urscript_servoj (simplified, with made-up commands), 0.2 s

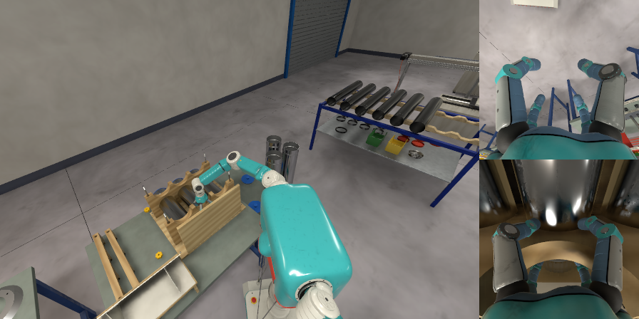R joints 53 69 -75 76 92 -65 -156, 463 -471 327, -3 5 -100, -99 13 4, 76, tips 0 -45 123, 44 0 123, 0 44 123, -44 0 123. L joints 118 113 57 116 -105 -87 -163, -276 446 594, 0 0 -100, -66 -75 0, 75, tips 0 44 123, 44 0 123, 0 -44 123, -45 0 123. Torso joints 540. Base. Camera 250 420 1464, -5 -77 -64, -99 10 -4
right: servoj([0.9307, 1.2036, -1.3086, 1.3268, 1.6139, -1.1403, -2.7234])
right: rq_move(102)
right: set_thumb([0.000, -0.045, 0.123])
right: set_index([0.044, 0.000, 0.123])
right: set_middle([0.000, 0.044, 0.123])
right: set_ring([-0.044, 0.000, 0.123])
left: servoj([2.0603, 1.9659, 1.0011, 2.0305, -1.8270, -1.5130, -2.8419])
left: rq_move(102)
left: set_thumb([0.000, 0.044, 0.123])
left: set_index([0.044, 0.000, 0.123])
left: set_middle([0.000, -0.044, 0.123])
left: set_ring([-0.045, 0.000, 0.123])
set_torso([0.540])
set_base([0.000, 0.000, 0.0000])

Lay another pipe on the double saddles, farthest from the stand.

right: servoj([0.9362, 1.2115, -1.3055, 1.3363, 1.6159, -1.1486, -2.7200])
right: set_index([0.045, 0.000, 0.123])
right: set_middle([0.000, 0.045, 0.123])
left: rq_move(101)
left: set_middle([0.000, -0.045, 0.123])
set_base([0.000, 0.000, 0.0001])
